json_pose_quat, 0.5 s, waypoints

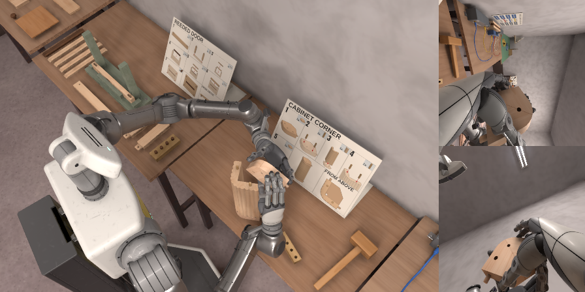R 478 -134 424, 37 84 39, 3 -43 90, 104, tips 9 -6 134, 25 126 127, 6 113 135, -12 111 130. L 505 -125 440, -71 -52 47, -37 85 38, 104, tips 8 14 131, 25 -125 127, 6 -116 132, -12 -113 128. Camera 145 -606 1572, 21 48 -85, 83 -55 -10
{"right": {"position": [0.478, -0.134, 0.424], "rotation": [0.092, 0.168, 0.527, 0.828], "gripper": 0.104, "thumb": [0.009, -0.006, 0.134], "index": [0.025, 0.126, 0.127], "middle": [0.006, 0.113, 0.135], "ring": [-0.012, 0.111, 0.130]}, "left": {"position": [0.505, -0.125, 0.440], "rotation": [0.852, 0.266, -0.443, 0.079], "gripper": 0.104, "thumb": [0.008, 0.014, 0.131], "index": [0.025, -0.125, 0.127], "middle": [0.006, -0.116, 0.132], "ring": [-0.012, -0.113, 0.128]}}

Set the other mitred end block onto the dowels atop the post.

{"right": {"gripper": 0.094, "thumb": [0.014, 0.027, 0.138], "middle": [0.007, 0.097, 0.136], "ring": [-0.011, 0.093, 0.132]}, "left": {"gripper": 0.091, "thumb": [0.013, -0.020, 0.137], "middle": [0.006, -0.098, 0.136], "ring": [-0.011, -0.096, 0.132]}}
